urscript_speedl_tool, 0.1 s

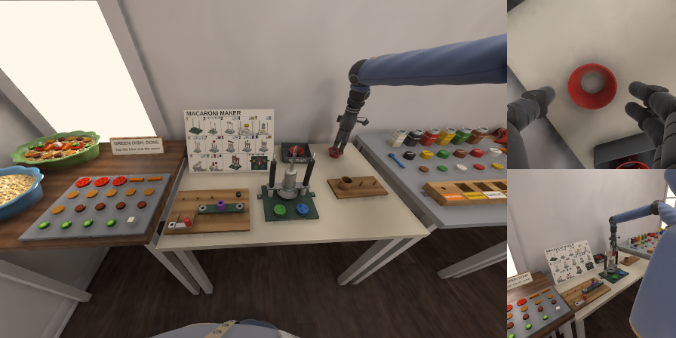R 454 511 761, 0 100 1, -46 1 -89, 95, tips 0 -59 177, 15 58 178, -15 58 178. Head 8 42. Camera 586, 0 67 74, 100 0 0

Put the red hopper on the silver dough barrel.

speedl(in_tool([0.000, -0.005, 0.080, 0.00, 0.00, 0.00]), a=5)
rq_move(95)
set_thumb([0.000, 0.000, 0.000])
set_index([0.000, 0.000, 0.000])
set_middle([0.000, 0.000, 0.000])
set_head([0.00, 0.00])
